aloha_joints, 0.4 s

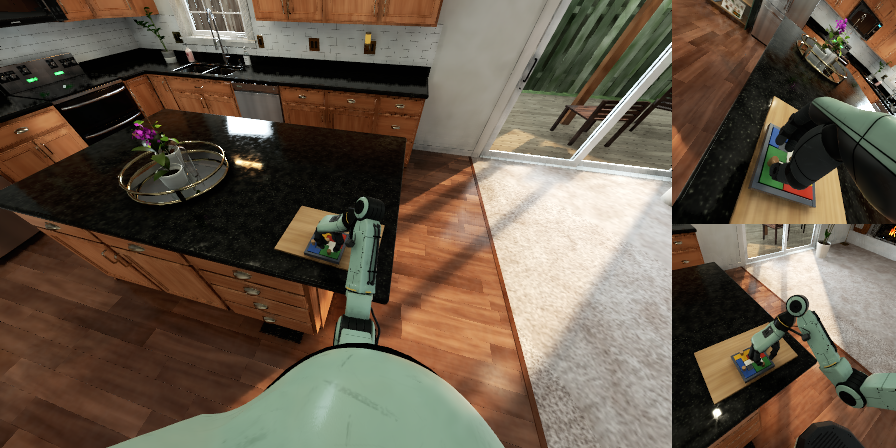R joints -7 25 101 37 -108 -53, 588 185 101, -1 1 -100, 22 98 1, 31, tips 20 31 149, 31 81 150, 8 81 150, -13 48 79. Torso joints 714. Base. Camera 107 22 778, 65 19 -74, 28 -96 0
[-0.115, 0.433, 1.764, 0.654, -1.883, -0.927, 0.27, 0.020, 0.031, 0.149, 0.031, 0.081, 0.150, 0.008, 0.081, 0.150, -0.013, 0.048, 0.079, 0.714, 0.000, 0.000, 0.000]

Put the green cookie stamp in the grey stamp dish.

[-0.129, 0.395, 1.949, 0.578, -1.913, -0.710, 0.39, 0.020, 0.024, 0.149, 0.031, 0.088, 0.150, 0.008, 0.088, 0.150, -0.013, 0.049, 0.079, 0.714, 0.000, 0.000, 0.000]
